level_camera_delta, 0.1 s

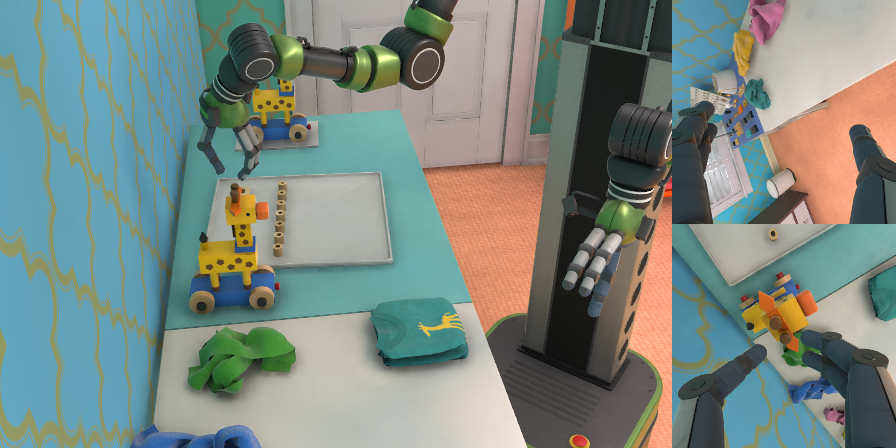R -219 719 1257, 2 100 -6, 94 -4 -35, 33, tips 0 -26 146, 12 24 147, -12 25 147. L 328 712 854, -45 66 -59, 40 75 53, 126, tips 0 75 145, 12 -74 147, -12 -74 147. Base. Camera 1029, -2 56 83, 100 4 0

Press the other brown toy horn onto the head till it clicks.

R515465537500500500544t500475500i500525500m500524500 L500500500 B500500500
